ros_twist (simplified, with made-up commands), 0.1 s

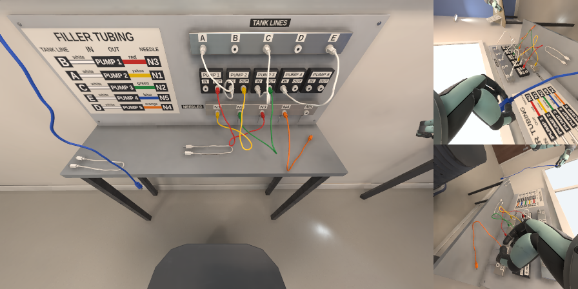R 345 -439 1149, 45 -12 -88, 26 97 0, 0, tips 15 31 91, 16 48 92, 6 37 63. L 415 308 1372, 69 21 -69, -29 96 0, 4, tips 13 -27 90, 15 -49 92, 6 -38 53. Base. Head 0 43. Camera 137 -1 1369, 64 0 -77, 0 -100 0

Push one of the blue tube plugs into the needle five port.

right_twist: {linear: {x: 0.000, y: 0.000, z: 0.000}, angular: {x: 0.00, y: 0.00, z: 0.00}}
right_gripper: {position: 0.000}
right_thumb: {thumb_x: 0.000, thumb_y: 0.000, thumb_z: 0.000}
right_index: {index_x: 0.000, index_y: 0.000, index_z: 0.000}
right_middle: {middle_x: 0.000, middle_y: 0.000, middle_z: 0.000}
left_twist: {linear: {x: 0.000, y: 0.000, z: 0.000}, angular: {x: 0.00, y: 0.00, z: 0.00}}
left_gripper: {position: 0.000}
left_thumb: {thumb_x: 0.000, thumb_y: 0.000, thumb_z: 0.000}
left_index: {index_x: 0.000, index_y: 0.000, index_z: 0.000}
left_middle: {middle_x: 0.000, middle_y: 0.000, middle_z: 0.000}
cmd_vel: {linear: {x: 0.000, y: 0.000}, angular: {z: 0.00}}
head: {pan: 0.00, tilt: 0.00}
